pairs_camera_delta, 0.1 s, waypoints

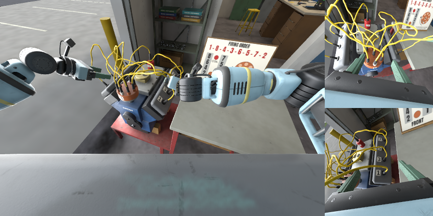R 74 -119 541, -7 -28 96, 94 30 16, 110. L -287 -168 523, 51 -9 86, 76 51 -40, 75. Base. Head 0 52. Camera 1418, 0 -62 -79

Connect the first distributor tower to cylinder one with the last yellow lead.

R: position x=+0 y=-31 z=-39 rotation rx=+0.3 ry=+1.2 rz=-3.5 | L: position x=+0 y=-18 z=-24 rotation rx=-1.7 ry=-1.3 rz=+1.5 grip=+35 | base forward=+0 left=+0 turn_left=+0.0 | head pan=+0.4 tilt=+0.2
